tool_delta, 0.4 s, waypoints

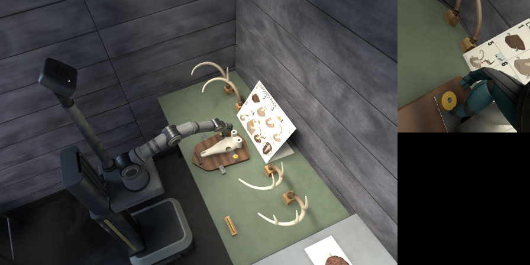R 47 1421 1088, 0 100 0, 67 0 74, 48, tips 9 5 104, 20 66 105, 5 67 105. Base. Camera 1460, -7 79 61, 100 9 0

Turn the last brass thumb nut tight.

R508489500500500500496t508504501i500500500m500500500 B500500500
